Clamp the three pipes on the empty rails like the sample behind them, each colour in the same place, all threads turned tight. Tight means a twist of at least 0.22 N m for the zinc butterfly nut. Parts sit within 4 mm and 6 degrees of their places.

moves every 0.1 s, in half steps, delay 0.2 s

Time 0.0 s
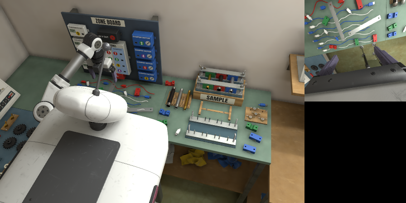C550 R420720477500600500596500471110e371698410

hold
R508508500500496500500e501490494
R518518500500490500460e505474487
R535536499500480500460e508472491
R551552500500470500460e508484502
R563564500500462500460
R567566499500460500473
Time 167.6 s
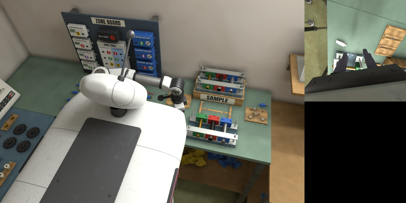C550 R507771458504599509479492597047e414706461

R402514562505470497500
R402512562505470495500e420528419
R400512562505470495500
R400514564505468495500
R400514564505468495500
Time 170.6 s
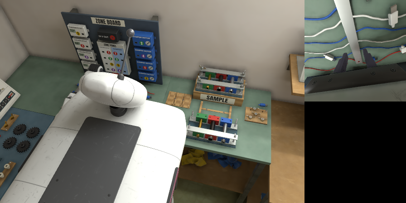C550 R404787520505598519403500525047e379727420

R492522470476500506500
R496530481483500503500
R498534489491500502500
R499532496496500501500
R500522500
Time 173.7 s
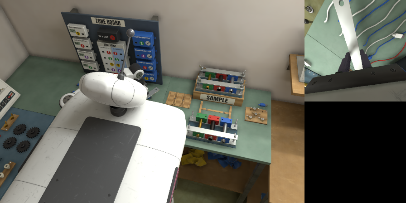C550 R466774483500600501440499580029e388714436

R608484460498532500500
R608482460500532500500
R607482462500530498500
R607484462500530500500
R609484464500532500500
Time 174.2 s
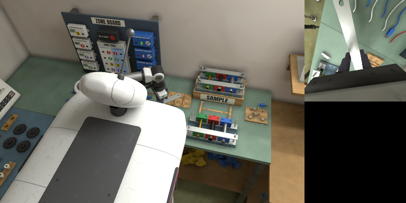C550 R493770473500600500463500593029e404710454

R611484465500532500500e601496569
R611484465500530498500e606496560
R609484466500530498500
R608482468500532498500
R610482469498532500500
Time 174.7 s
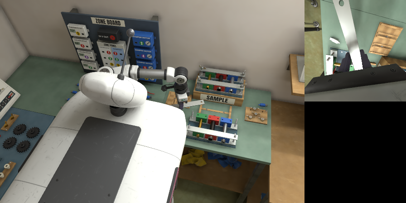C550 R521766463500600500490500600029e430707470

R612486469498532500500
R612490469500530500500
R608498470500530498500
R595514474500526498500
R577530481500522498500
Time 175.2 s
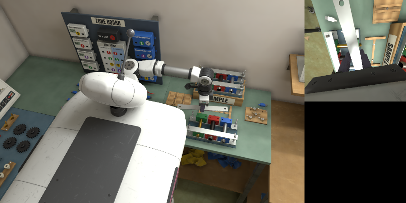C550 R550764455500600500518500598029e461706477

R549536489500514498500
R523534496
R504520501
R500506500500500500500
hold
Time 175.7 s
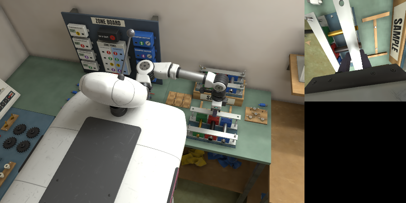C550 R561771452501600500529500596029e473710477

hold
R498506500
R498512500
R498514500
R500512500
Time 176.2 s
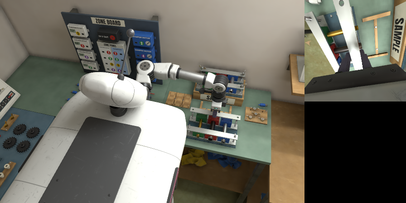C550 R561773452500600500529500596029e473711477

R500510500
R500508500
hold
hold
hold
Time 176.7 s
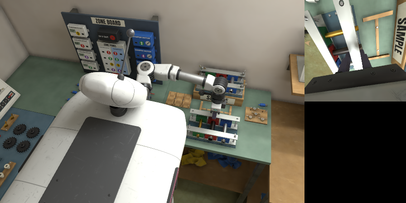C550 R561775452501600500529500596029e473712478

R500504500
R500510500
R500518500
R500522500
R500522500
R500514500
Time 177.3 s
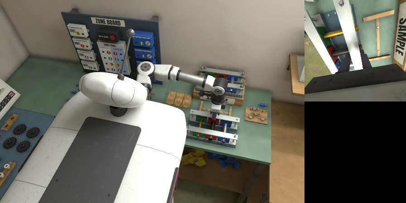C550 R561778452500600500529500596029e473714478

R500506500
hold
hold
R500502500500500500510
R500502500500500500509
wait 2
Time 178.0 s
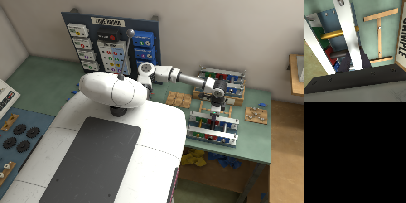C550 R561781452500600500529500596029e474714478

hold
hold
R502490500
R504472503500498500500
R522462511500494500500
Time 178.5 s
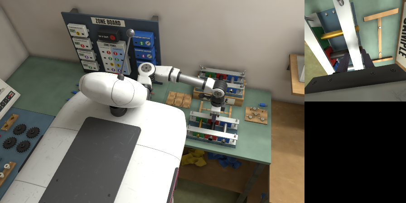C550 R561780452500600500529500596038e474714478

R554462525500486500497
R583474533500478500500
R599490534500474500500
R607504527502472498500
R610512522502472498500
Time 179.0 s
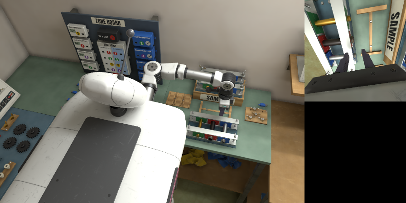C550 R576773458500600499515501599035e486712475

R612516512502472498500
R611520504502472498500
R605522496502472498500
R594526490500476500500
R571528490500482500500
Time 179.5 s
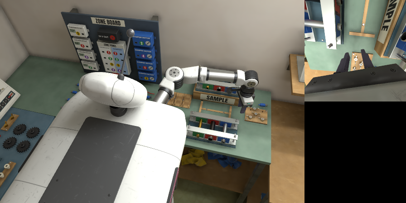C550 R603777460500600500490500600035e512716465

R544530492502490498500
R521524496502496498500
R508510500500498498500
R502502500
hold
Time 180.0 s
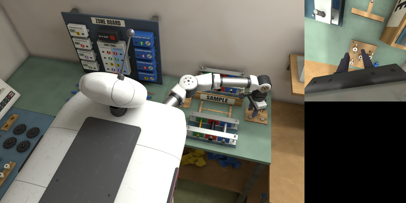C550 R614782458500600500482500598035e523720457

hold
hold
R500514500500508500500
R500528498500514500500
R498542498500514500500
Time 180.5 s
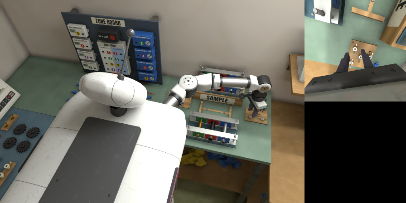C550 R614783458501600500483500599035e523720458

R498544498500508500500
R500540500
R500530500
R500516500
hold
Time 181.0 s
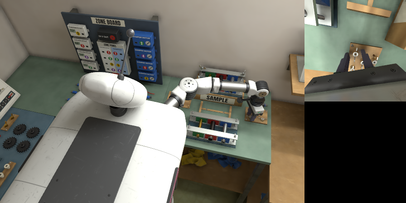C550 R614793457500600500490500599035e523725458

hold
R500500500500500500465
hold
hold
hold
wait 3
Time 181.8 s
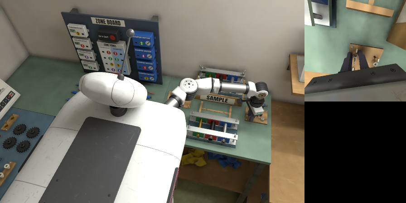C550 R614794458500600500490500599017e523726458

hold
R500490500
R500474500
R487454502
R463438503
R434438503
R412448501
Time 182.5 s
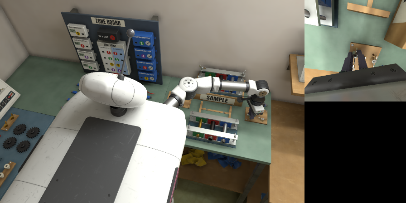C550 R612787458501600500490500599016e519721460

R400462501e408474551
R396470502e403480546
R393474503
R394476501
R394476501
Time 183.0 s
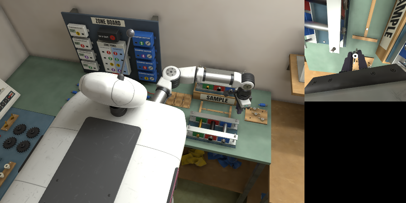C550 R589776459501600500490500599016e496713473

R394476501
R393476503
R394476501500502502500
R394478501
R392480501
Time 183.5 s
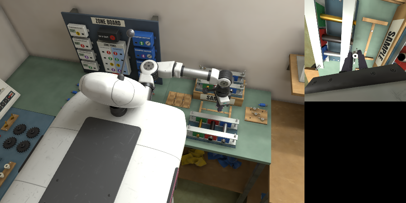C550 R562770460501600501490500599016e469708477

R398484502
R408492502
R430502503
R455512501
R480514500
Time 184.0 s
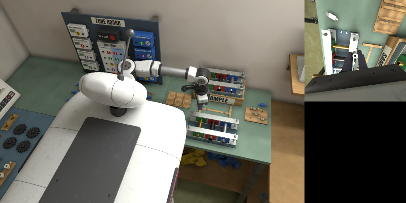C550 R537766460501600501490500600016e445706475

hold
R500502500
R500500500
hold
R500504500
R500512500
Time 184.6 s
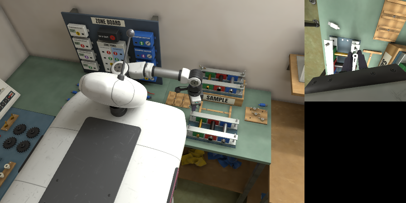C550 R533768460500600500490500600016e443707474

R500520500
R500524500e503518505
R500522500
R500516500
R500512500
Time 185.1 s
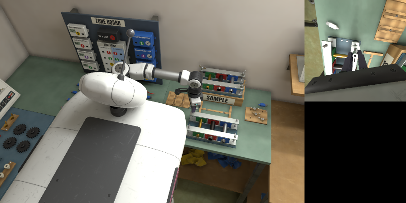C550 R533773460500600500490500600016e443710475

R500510500
hold
R500504500
hold
hold
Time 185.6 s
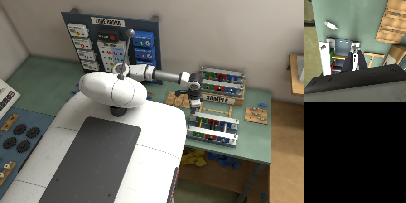C550 R533775460500600500490500600016e443711475

hold
R500506500
R500512500
R500514500
R500512500500500500534
hold
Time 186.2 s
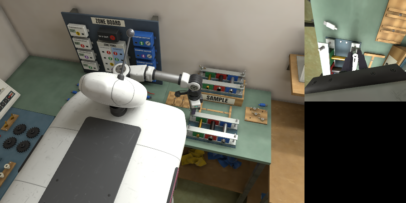C550 R533777460500600500490500600016e443711475

hold
hold
hold
hold
R495500503
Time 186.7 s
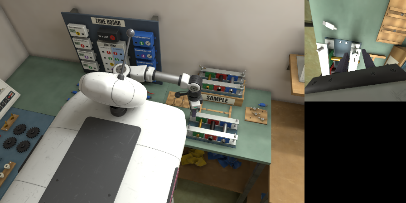C550 R533778460500600500490500600050e443712475

R474500517500504500500
R457498534500510500500
R464498548500512500500
R491500555500512500500
R527502548500512500500
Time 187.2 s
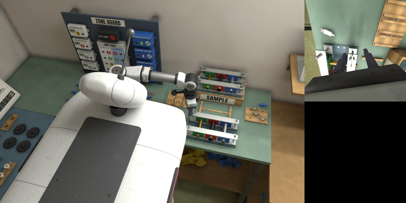C550 R527777467500600500496500600050e436712473

R552500535500512500500
R564500505500512500500
R560500477500512500500
R538500454500512498500
R507500446500512498500
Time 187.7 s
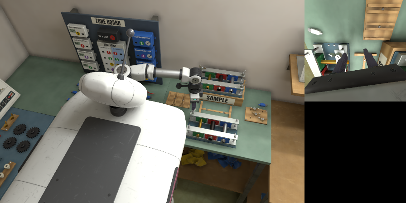C550 R538777471500600500507500600050e447713477

R472500456500512500500
R450500474500512500500
R442500503500512500500
R449500531500512500500
R476500548500512500500
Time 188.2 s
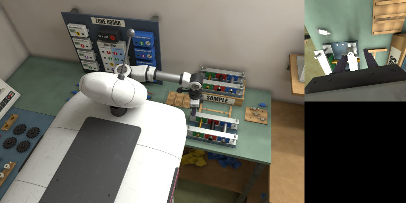C550 R530777464501600500519499598050e441713475

R510500551500512500500
R542500537500512502500
R560500516500512502500
R562500486500512500500
R550500461500512498500e553506510
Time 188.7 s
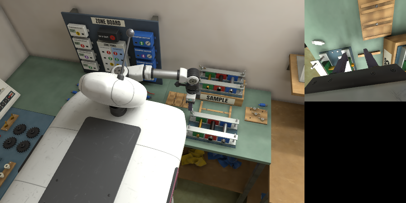C550 R535777473500600500528500596050e444714476

R521500447500512498500e524506505
R488500447500512500500
R460498468500510500500
R443500491500510500500
R445500522500512500500
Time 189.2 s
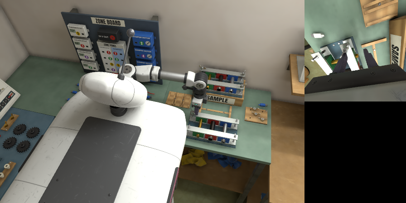C550 R538777463500600500538500592050e448714477

R461500545500512500500
R495500554500512502500
R526500546500512502500
R553500523500512500500
R562500496500512500500
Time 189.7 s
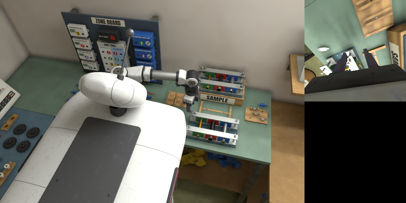C550 R533777471500600500548500588050e441715476

R554500466500512500500
R535500446500512498500
R501500443500512498500
R470500455500512500500
R448500484500512500500
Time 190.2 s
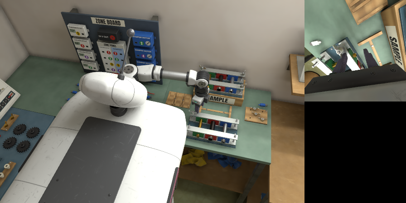C550 R542777464501600500557500582050e452715478

R443500511500512500500
R458500539500512500500
R479500555500512502500
R514500552500512502500
R540500534500512500500
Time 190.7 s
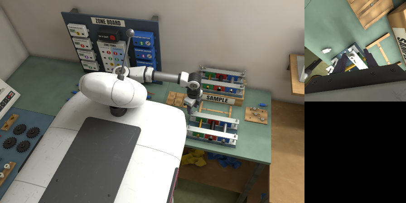C550 R532777467501600500566499575050e441716476

R558500503500512500500
R558500475502512500500
R540500451502512500500
R518500440500510498500e526504503
R504500458500506498500e508506502
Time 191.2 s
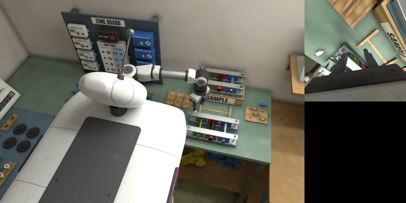C550 R544777467500600500574500568050e453716478

R500500482
hold
hold
R500482500
R506464499498498502478
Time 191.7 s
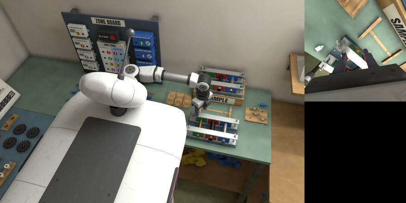C550 R544777461501600501575499566050e454716478

R538460501500492500500
R577472503500486500500
R603490504500482500500
R611504504500480500500
R611512504500480500500
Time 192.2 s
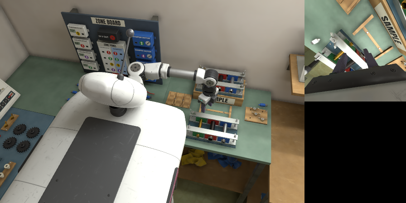C550 R557770461500600500570500572050e467713478

R613514504500478498500
R613516504502478498500
R613516504502478498500
R613518504500480498500
R613518504500480498500
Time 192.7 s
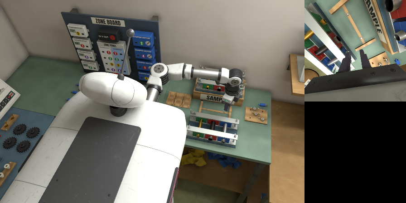C550 R586774462500600500555500584028e495715473

R613518506502478498500
R611520506502478500500
R603522504500480500500
R589526503500484498500
R560524504502490498500
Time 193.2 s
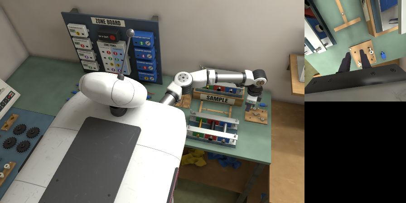C550 R614778462499600499539501592028e523720457

R536522503502494498500
R516514503
hold
hold
R500500502
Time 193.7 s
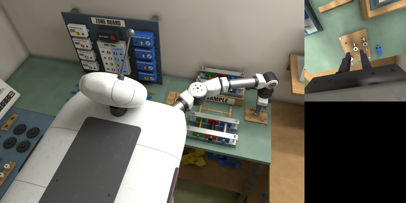C550 R623782462500600500534500594028e533723448

R500502502500500500496
R500514502
R500528500
R500540500
R500544500
R500540500
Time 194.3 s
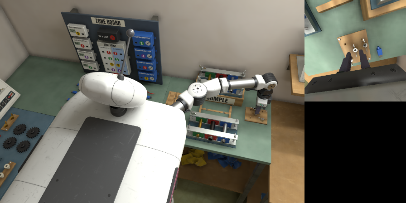C550 R623786463500600500534500594024e533726448

R500530500500500500476
R500514500
hold
R500508500
R500506500
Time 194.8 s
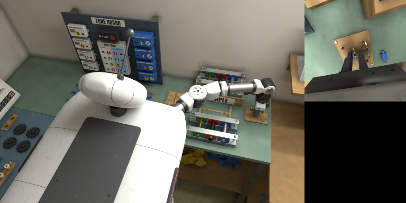C550 R623793463500600500534500594017e533728448

R500492502
R496472499500496500500
R485448491500474500500
R469436482500448500500
R458442473500430500500
R452452472500420500500
R451460470500416500500
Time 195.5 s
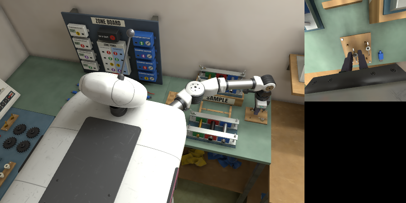C550 R619783461501600500510500599017e526721455

R451462470498414500500
R451464470498416502500
R453464470498416502500
R453466470500414502500
R451466470500414500500e462472519
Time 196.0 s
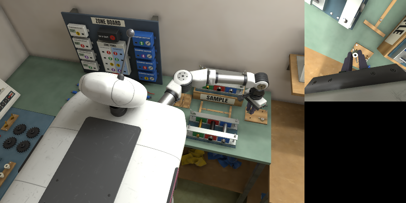C550 R606773453501600500441500581017e514713463

R451470470500414500500
R452474472500416500500
R458486473498424502500
R464500477498436502500
R474514485500458502500
